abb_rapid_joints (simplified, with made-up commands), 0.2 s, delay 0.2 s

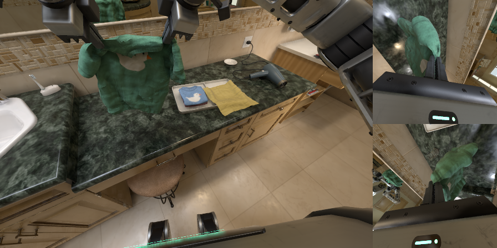R joints 96 27 -69 99 -109 80 154, 530 -16 403, 58 36 -73, -78 -1 -63, 3. L joints 138 38 -118 106 -89 68 154, 519 162 404, 62 3 -79, 79 -5 62, 4. Torso joints 406. Base. Head -8 50. Camera 116 -11 520, 64 -9 -77, -14 -99 0
T_ROB_R: MoveAbsJ [96.0,26.8,-68.5,98.9,-108.8,80.1,153.6], v10, fine, tool0;
T_ROB_R: g_MoveTo 3.1;
T_ROB_L: MoveAbsJ [138.0,37.5,-118.4,106.3,-89.3,68.0,154.1], v10, fine, tool0;
T_ROB_L: g_MoveTo 3.7;
Set_torso [406.2];
Set_base [0.0,0.0,0.0];
Set_head [-8.0,50.0];

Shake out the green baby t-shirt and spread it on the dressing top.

T_ROB_R: MoveAbsJ [96.2,26.7,-68.7,98.9,-109.0,80.4,153.8], v80, fine, tool0;
T_ROB_R: g_MoveTo 0.9;
T_ROB_L: MoveAbsJ [138.0,37.7,-118.5,106.4,-89.4,68.2,154.1], v100, fine, tool0;
T_ROB_L: g_MoveTo 0.0;
Set_base [0.0,0.0,1.8];
Set_head [-8.0,50.1];
